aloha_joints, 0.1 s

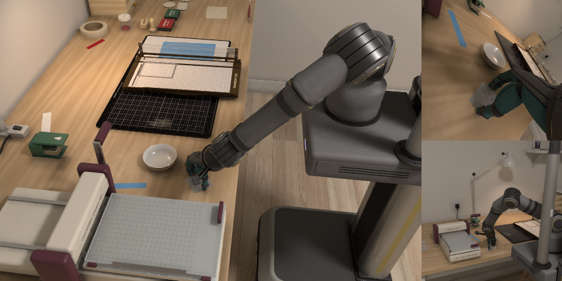R joints -72 57 -38 104 -10 30 107, 443 180 12, 1 1 -100, 65 -76 0, 50, tips 12 9 105, 18 70 105, 4 71 105. Torso joints 536. Camera 326 838 770, 9 -73 -68, -99 -13 0
[-1.263, 0.996, -0.670, 1.816, -0.180, 0.531, 1.866, 0.61, 0.012, 0.009, 0.105, 0.018, 0.070, 0.105, 0.004, 0.071, 0.105, 0.536]

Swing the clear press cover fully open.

[-1.268, 0.978, -0.676, 1.824, -0.183, 0.538, 1.861, 0.62, 0.012, 0.008, 0.105, 0.018, 0.070, 0.105, 0.004, 0.071, 0.105, 0.536]
